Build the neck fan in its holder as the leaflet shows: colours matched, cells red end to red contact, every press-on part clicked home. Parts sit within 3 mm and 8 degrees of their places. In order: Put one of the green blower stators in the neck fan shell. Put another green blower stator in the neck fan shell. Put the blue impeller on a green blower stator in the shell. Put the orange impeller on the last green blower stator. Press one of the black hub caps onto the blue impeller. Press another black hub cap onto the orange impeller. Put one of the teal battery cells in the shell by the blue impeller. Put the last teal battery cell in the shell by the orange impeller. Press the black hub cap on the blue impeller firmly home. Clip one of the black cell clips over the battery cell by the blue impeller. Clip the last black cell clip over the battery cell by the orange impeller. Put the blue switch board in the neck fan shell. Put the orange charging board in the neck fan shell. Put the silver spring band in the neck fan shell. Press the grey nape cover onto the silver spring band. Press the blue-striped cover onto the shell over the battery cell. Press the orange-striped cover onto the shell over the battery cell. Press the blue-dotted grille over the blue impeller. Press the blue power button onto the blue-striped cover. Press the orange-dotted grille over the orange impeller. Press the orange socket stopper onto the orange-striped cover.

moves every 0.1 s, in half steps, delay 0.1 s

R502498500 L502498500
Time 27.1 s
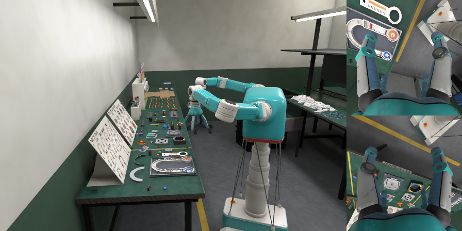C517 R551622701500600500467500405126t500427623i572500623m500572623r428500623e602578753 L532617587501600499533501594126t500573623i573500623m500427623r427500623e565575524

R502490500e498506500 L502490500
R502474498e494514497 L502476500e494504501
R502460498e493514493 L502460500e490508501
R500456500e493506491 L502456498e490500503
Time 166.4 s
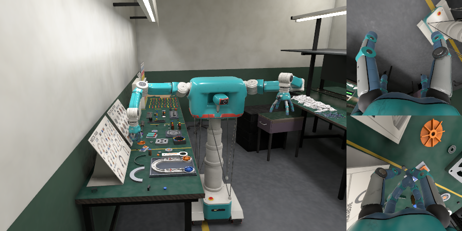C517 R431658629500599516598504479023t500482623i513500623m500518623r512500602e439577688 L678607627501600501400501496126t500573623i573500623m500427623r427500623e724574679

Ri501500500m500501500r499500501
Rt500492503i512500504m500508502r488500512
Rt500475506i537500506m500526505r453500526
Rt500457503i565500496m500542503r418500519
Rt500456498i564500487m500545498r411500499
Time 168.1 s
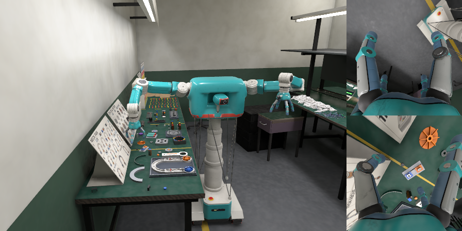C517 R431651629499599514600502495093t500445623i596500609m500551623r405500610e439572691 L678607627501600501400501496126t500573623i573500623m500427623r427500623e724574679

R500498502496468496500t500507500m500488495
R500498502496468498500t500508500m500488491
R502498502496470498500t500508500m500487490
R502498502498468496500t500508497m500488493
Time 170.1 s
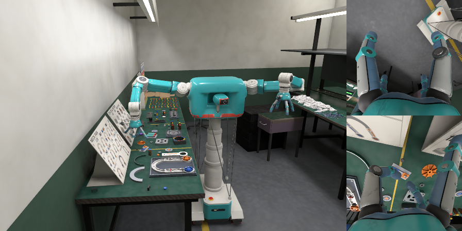C517 R432651630499600503543498590021t500482611i594500611m500517611r408500612e438568696 L678607627501600501400501496126t500573623i573500623m500427623r427500623e724574679

R502498502498468500500i502500498r498500498
R502498502496468500500i502500498
R500500502496470498500i502500498
R500510502498476498500i502500498r496500497
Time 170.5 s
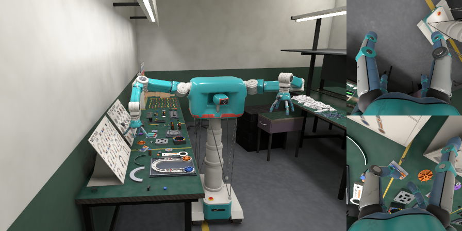C517 R432651630499600501520499598023t500482611i592500612m500518611r410500614e439567697 L678607627501600501400501496126t500573623i573500623m500427623r427500623e724574679

R500524502498482500500i502500498
R500544502i502500498
R500558500500496500500r497500497e500524484
R500552500r497500497e500524484
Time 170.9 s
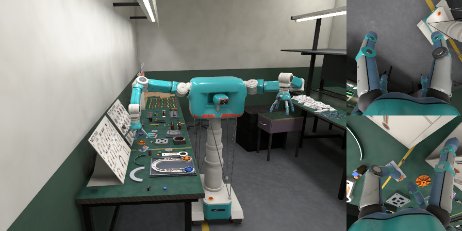C517 R432660630500600500508500600023t500482611i590500614m500518611r407500611e438571695 L678607628501600501400501496126t500573623i573500623m500427623r427500623e724574679

R500536498r497500497
R500522502
R500512502
R500506502
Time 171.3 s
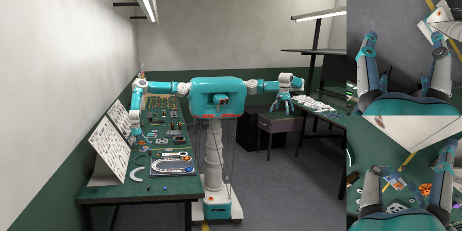C517 R432666630500600500508500600023t500482611i590500614m500518611r407500611e438575693 L678607627501600501400501496126t500573623i573500623m500427623r427500623e724574679

hold
hold
hold
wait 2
R500506500
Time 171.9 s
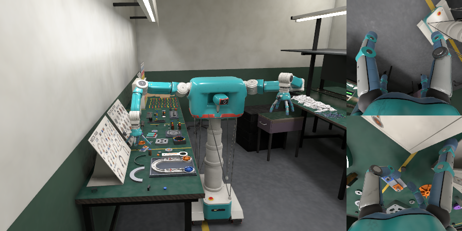C517 R432667630500600500508500600023t500482611i590500614m500518611r407500611e438575693 L678607627501600501400501496126t500573623i573500623m500427623r427500623e724574679

R498514498
R498524496
R498528496
R498528498
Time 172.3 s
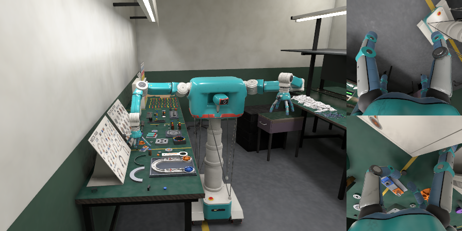C517 R432672629500600500508500600023t500482611i590500614m500518611r407500611e438579691 L678607627501600501400501496126t500573623i573500623m500427623r427500623e724574679

R498524500
R500518502
R500512502
Ri505500496
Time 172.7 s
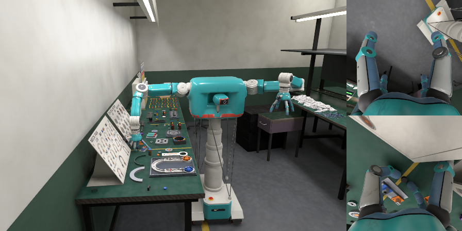C517 R432676629499600500508500600023t500482611i591500613m500518611r407500611e438581690 L678607627501600501400501496126t500573623i573500623m500427623r427500623e724574679

hold
Ri505500496
Ri504500497r495500495
Rt500504500m500496500r497500497
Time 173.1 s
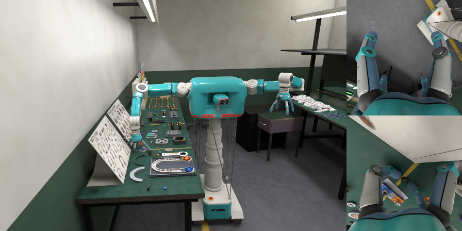C517 R432676629500600500508500600023t500482611i595500609m500518611r406500611e438581690 L678607627501600501400501496126t500573623i573500623m500427623r427500623e724574679

R500498502
R500494502t500504500m500496500
Rt500504500m500496500
R502494500t500504500m500495500
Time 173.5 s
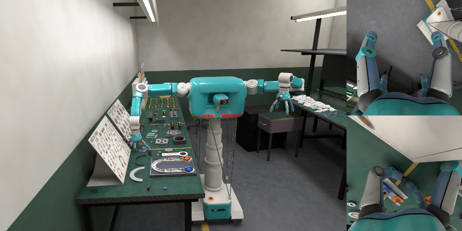C517 R432676629500600500508500600014t500487611i597500608m500514611r407500611e438581690 L678607627501600501400501496126t500573623i573500623m500427623r427500623e724574679

Rt500504500
R500496500t500504500m500495500
Rt500501499i499500501m500498498r497500498
Rt500502498i495500504m500495496r499500500
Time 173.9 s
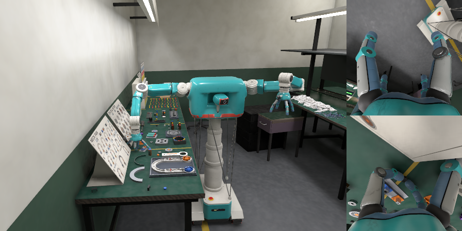C517 R432675629500600500508500600008t500489611i596500609m500511611r406500611e438581690 L678607627501600501400501496126t500573623i573500623m500427623r427500623e724574679

Rt500502497r503500502
Rt500504498i495500504m500494497r505500504
Ri495500504r505500504
Ri495500504r502500502
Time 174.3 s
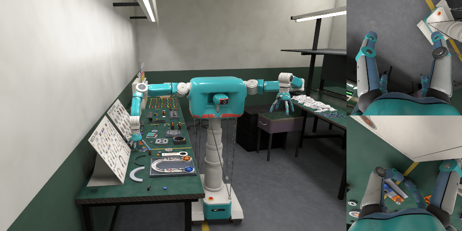C517 R432675629500600500508500600008t500490611i591500613m500511611r411500615e438581690 L678607627501600501400501496126t500573623i573500623m500427623r427500623e724574679

Ri494500504
Ri494500504r502500501
hold
R500496502i494500504m500494496r502500502
R500490502r505500503
R500464502
